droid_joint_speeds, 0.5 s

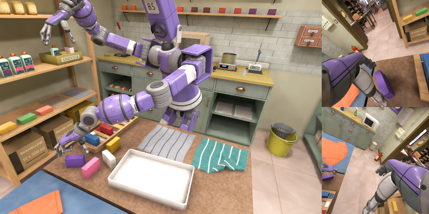R joints 132 45 -63 82 -105 102 -147, 552 -247 1319, 0 0 -100, 100 0 0, 96, tips 15 -12 123, 21 106 124, 4 106 125, -13 107 122. L joints 101 14 -100 51 87 -36 3, 669 20 884, 0 -1 -100, -81 59 0, 96, tips 15 10 124, 24 -102 126, 7 -104 125, -10 -40 66. Torso joints 460. Base. Camera 818 714 1449, -63 -63 -46, -72 69 4

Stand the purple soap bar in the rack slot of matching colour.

[0.00, 0.00, 0.00, 0.00, 0.00, 0.00, 0.00, 0.00, 0.000, 0.000, 0.000, 0.000, 0.000, 0.000, 0.000, 0.000, 0.000, 0.000, 0.000, 0.000, -0.15, -0.10, 0.04, -0.20, -0.01, 0.10, -0.13, 0.07, 0.000, -0.018, 0.003, 0.000, 0.005, 0.000, 0.000, 0.005, 0.000, 0.000, 0.000, -0.002, 0.000, 0.000, 0.000, 0.000]
